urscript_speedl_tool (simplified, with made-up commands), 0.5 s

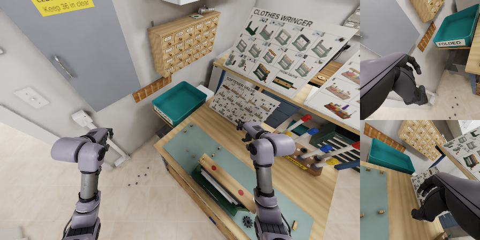R 338 583 311, 4 98 18, -11 -18 98, 46, tips 15 19 124, 24 81 125, 5 79 125, -11 40 66, -27 37 60. L -356 562 256, -3 100 4, 14 4 -99, 17, tips 16 -24 108, 23 -69 110, 5 -44 74, -11 -40 66, -27 -38 60. Base. Head 0 55. Camera 852, 0 82 57, 100 0 0

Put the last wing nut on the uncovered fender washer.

right: speedl(in_tool([0.002, -0.049, 0.027, 0.01, 0.06, -0.73]), a=5)
right: rq_move(169)
right: set_thumb([0.000, -0.001, 0.000])
right: set_index([-0.001, -0.015, 0.000])
right: set_middle([0.000, -0.009, 0.000])
right: set_ring([0.000, 0.000, 0.000])
right: set_little([0.000, 0.000, 0.000])
left: speedl(in_tool([0.000, 0.000, 0.000, 0.00, 0.00, 0.00]), a=5)
left: rq_move(208)
left: set_thumb([0.000, 0.000, 0.000])
left: set_index([0.000, 0.000, 0.000])
left: set_middle([0.000, 0.000, 0.000])
left: set_ring([0.000, 0.000, 0.000])
left: set_little([0.000, 0.000, 0.000])
set_base([0.000, 0.000, 0.000])
set_head([0.00, 0.00])
